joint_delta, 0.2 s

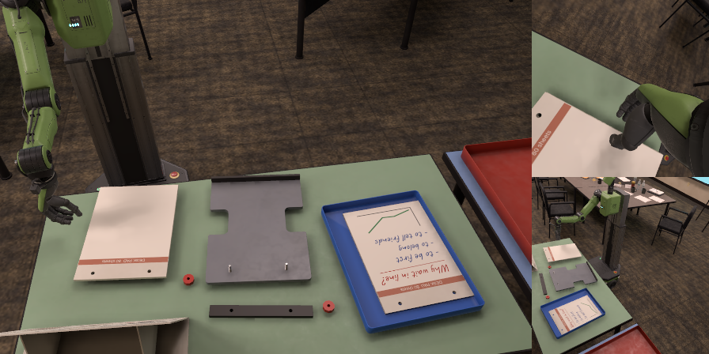R joints 43 -2 57 -100 108, 632 -119 102, 17 60 -78, -22 -75 -62, 35, tips 15 22 124, 21 72 125, 4 72 125, -12 72 122. Torso joints 724. Base. Camera 1647 215 1170, -68 17 -71, 26 97 -1

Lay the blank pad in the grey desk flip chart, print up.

R493494458552509501t500500500i500500500m500499499r500500500 B500500500
